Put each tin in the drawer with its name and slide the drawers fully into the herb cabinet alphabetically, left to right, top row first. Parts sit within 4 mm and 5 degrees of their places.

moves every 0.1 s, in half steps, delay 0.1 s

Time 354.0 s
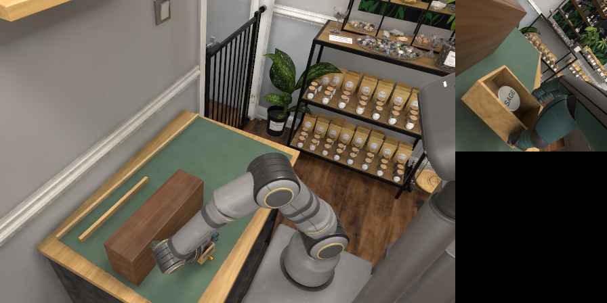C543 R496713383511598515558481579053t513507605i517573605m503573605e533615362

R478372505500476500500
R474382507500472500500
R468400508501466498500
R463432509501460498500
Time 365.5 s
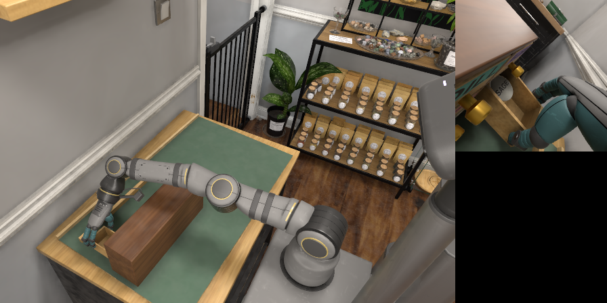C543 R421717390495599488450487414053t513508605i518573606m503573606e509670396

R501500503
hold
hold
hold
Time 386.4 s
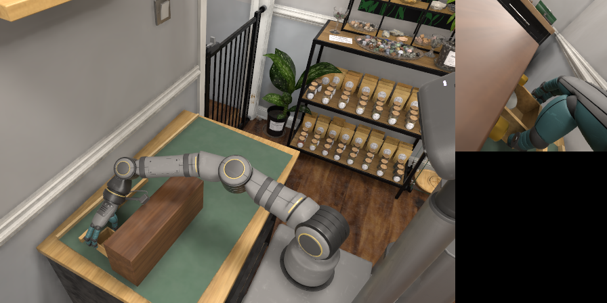C543 R424717389493598483444482419054t513507605i518573605m503574605e516664408

R501496498501496503500i499484499m500490499
R503494495501494506500
R508494491503492507500t501524496
R514494485503490507500
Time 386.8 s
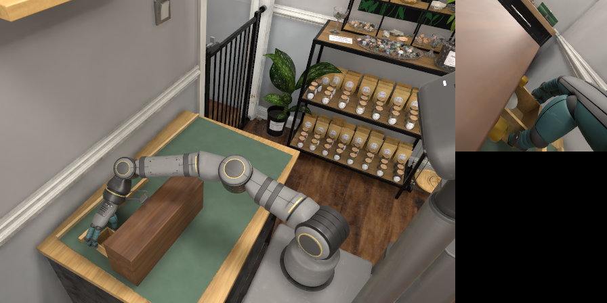C543 R424716388491598483446481418053t513507605i518573605m503573605e516664409

R520496484502490504500
R521496485501492503500
R518498490
hold
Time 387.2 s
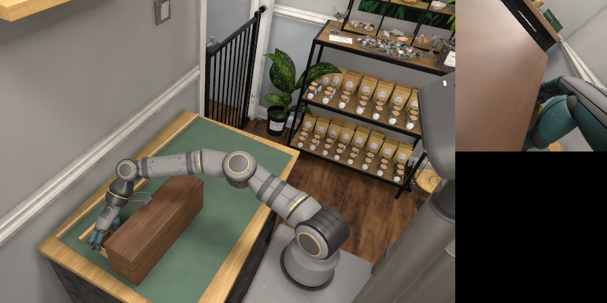C543 R427716385490598484451481415053t512507605i517573605m503573605e519661412

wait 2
R500500500t501518498i500488499m500493499
Rt500506500i500496500m500498500
Rt500499500i500501500m500501500
Rt500499500i500502500
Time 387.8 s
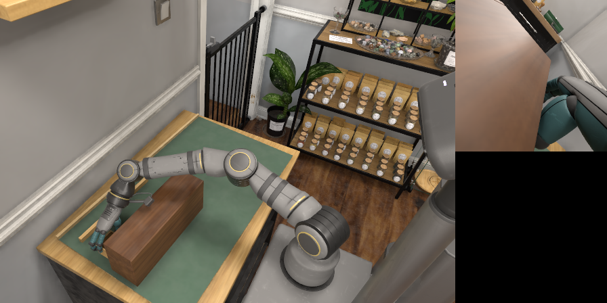C543 R428716385490598484451481415055t512506604i518573605m503574605e519661412

Rt500499500i500502500m500502500
Rt500498500i500502500m500502500
Rt500493500i500505500m500506500
Ri500506500
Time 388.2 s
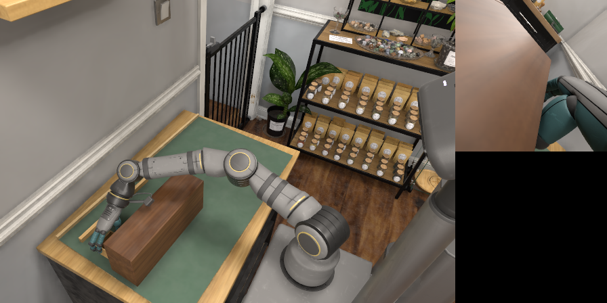C543 R428716385490598484451481415059t512504604i518575605m503576605e519661412

Rt501496500i500503500m500503500
hold
R499498502500502500500
R490498508498510499500
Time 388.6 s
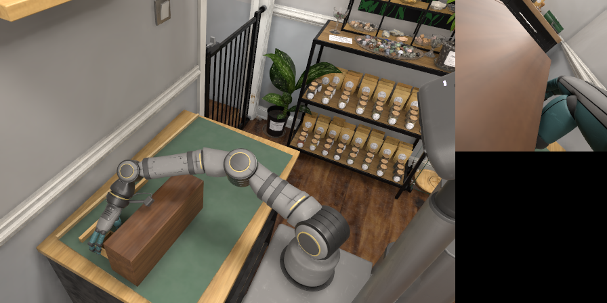C543 R428716385490598484451481415069t513499604i518580606m503580605e519661412

R479500515498520496500
R467502522494530494500
R460504524494538491500
R459504526491540492500
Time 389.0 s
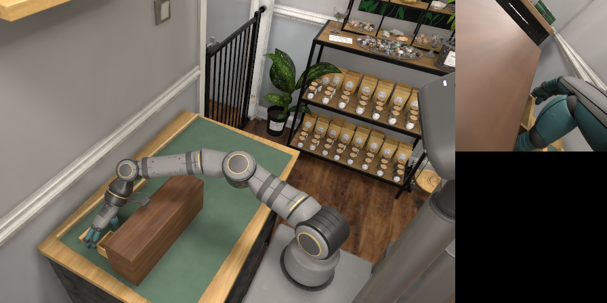C543 R423716388491598483438481424069t513499604i518580606m503580605e518662410

R457504522489540491500
R449504510488536492500
R442506494488532492500
R449506476489520495500
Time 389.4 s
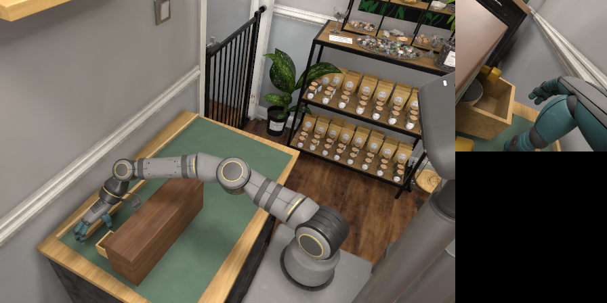C543 R416717391492597479423480439069t513499604i518580606m503580605e515664407

R466506468491510496500
R491504470493502496500
R508500477494498494500
R516496486494496494500
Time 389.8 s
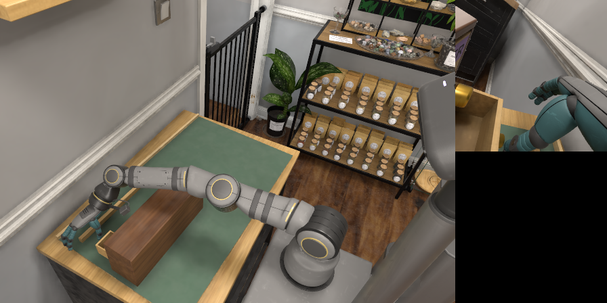C543 R411718385494596474419480445069t513499604i518580606m503580605e509670397

R515496491494494494500
R510498495498496496500
hold
R503498499
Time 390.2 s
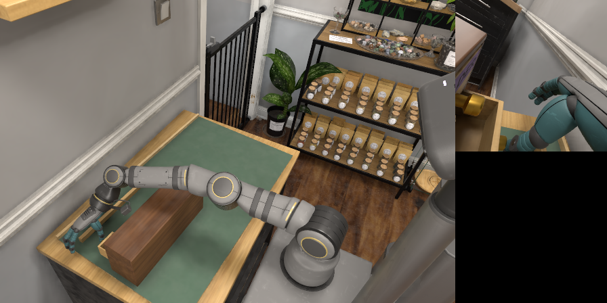C543 R413718384497596472420481444069t513499604i518580606m503580605e509669398

hold
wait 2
R507500497499502494500t500501500
R514500493496504488500
R522500488495504482500
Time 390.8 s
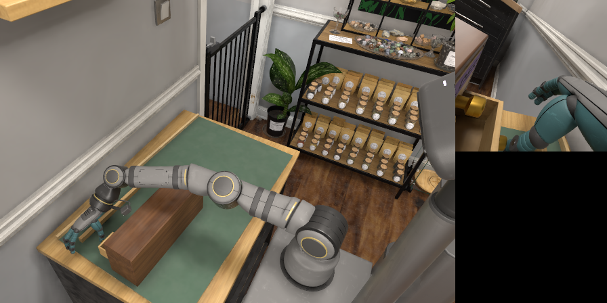C543 R413718383498596472419481444068t513499605i518580606m503580605e509669398

R526502486493506481500
R528502482494506480500
R530504484494506480500t501499500
R525502487495504482500
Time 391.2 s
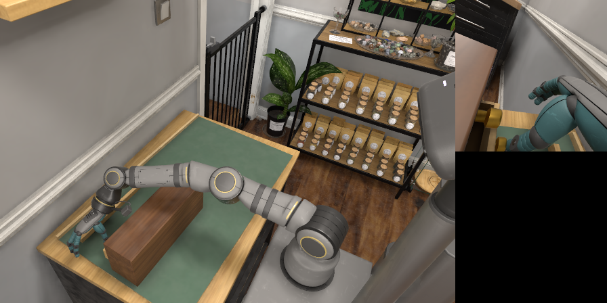C543 R417718381507595468416488447067t512500605i518580606m503580605e511666401

R518502490494502487500
R510500495
hold
hold
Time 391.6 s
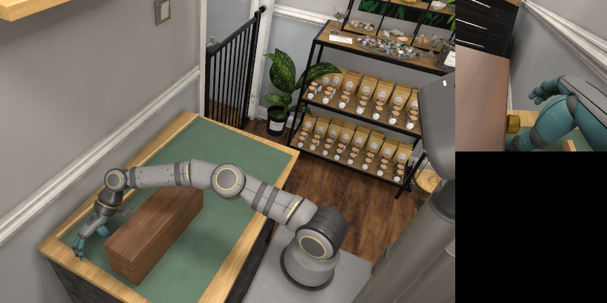C543 R421719379515593465414494449067t511500605i518580606m503580605e511664402

hold
hold
Rt503498500
hold
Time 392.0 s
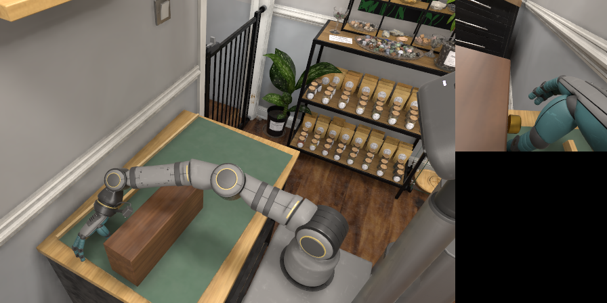C543 R421719379515593465414495449067t511500605i518580606m503580605e511664402

Rt504498500
hold
Rt504498500
hold
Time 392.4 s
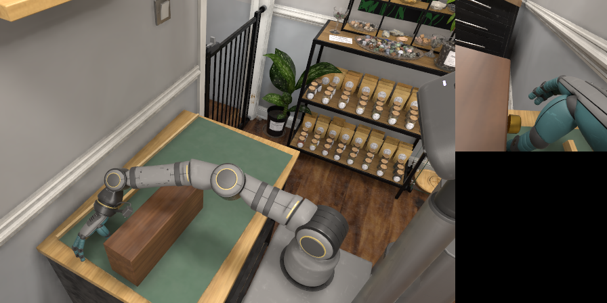C543 R421719379515593465414494448068t511500605i518580606m503580605e511664401

R499498502502500501500t505497500
R493496503502502504500
R489488514504506505500
R486478529507512504500
R490468548506520502500t500500499
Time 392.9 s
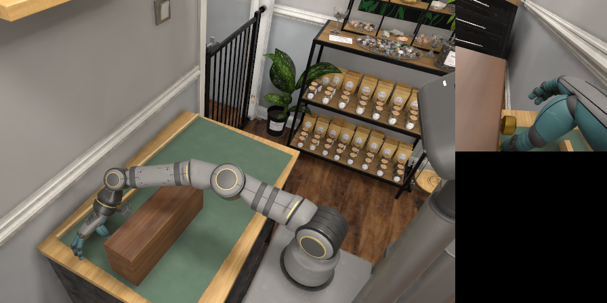C543 R419717381512594467413494451070t516497605i518580606m503580605e511664401

R498458565504526498500t498501500
R505452577500530493500t497502500
R509446582498532489500
R511446583498532489500
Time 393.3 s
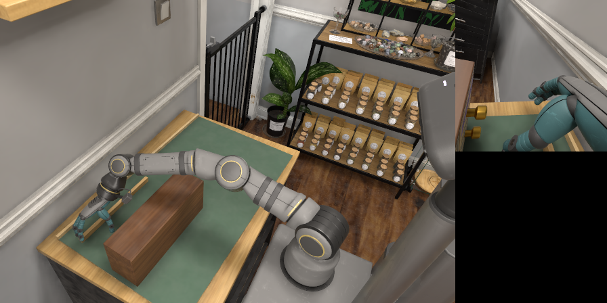C543 R419710393510594466406497466069t513499604i518580606m503580605e515658405

R512446581498532489500
R511454571497528491500
R507466555497522493500
R505478537498514496500
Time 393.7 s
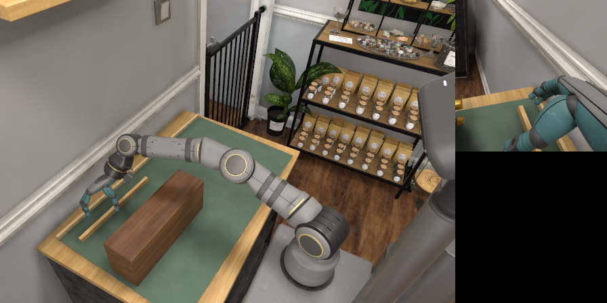C543 R421702405509592463402502483068t513499604i518580606m503580605e517655407

hold
hold
R500498500
hold
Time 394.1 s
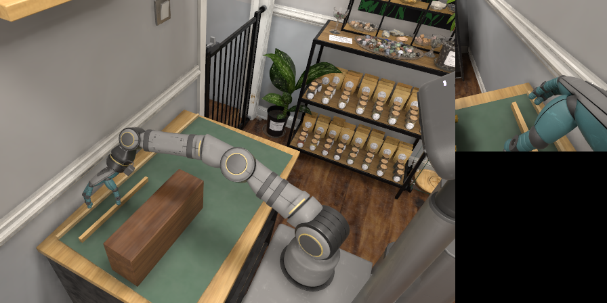C543 R421700408508592462401503486068t513499604i518580606m503580605e517654407

hold
hold
hold
hold
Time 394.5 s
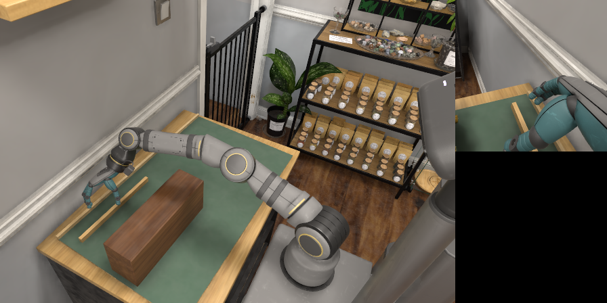C543 R421700407509592462401503485068t513499604i518580606m503580605e517654407

hold
hold
hold
hold
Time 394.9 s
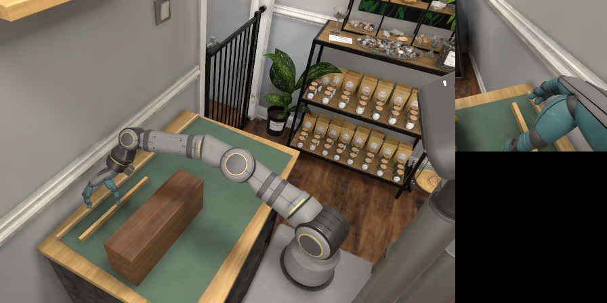C543 R421700407509592462401503485068t513499604i518580606m503580605e517654407

done
